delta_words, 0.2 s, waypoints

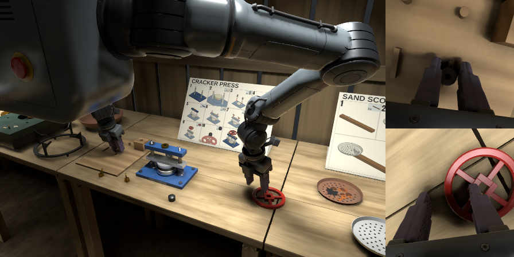R 204 557 758, 19 97 16, 66 0 -75, 50. L -333 564 1042, 13 95 28, 92 -1 -40, 25. Base. Camera 595, -1 42 91, 100 2 0

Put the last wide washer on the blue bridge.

R left 1 up 1 ccw 1 L down 1 near 1 tipaway 1 close 25 B500500500
